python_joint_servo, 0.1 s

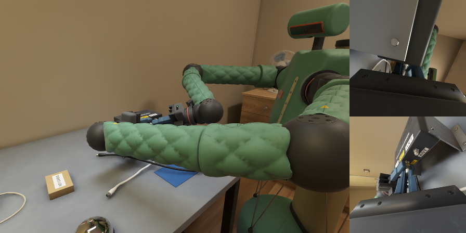R joints 93 -5 -98 99 -158 105 162, 730 321 127, 95 -9 -31, -31 -52 -80, 6. L joints 90 58 -101 85 -6 87 -12, 763 312 121, -42 -90 -12, -8 -10 99, 19. Torso joints 503. Camera 581 975 383, 11 -94 -32, -99 -12 2
right.servo_j([1.619, -0.095, -1.712, 1.722, -2.751, 1.837, 2.822])
right.gripper.move(0.006)
left.servo_j([1.579, 1.017, -1.760, 1.489, -0.104, 1.510, -0.211])
left.gripper.move(0.019)
torso.move(0.503)

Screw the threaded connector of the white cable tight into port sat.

right.servo_j([1.619, -0.095, -1.713, 1.720, -2.752, 1.838, 2.823])
right.gripper.move(0.000)
left.servo_j([1.577, 1.019, -1.760, 1.493, -0.104, 1.508, -0.211])
left.gripper.move(0.000)
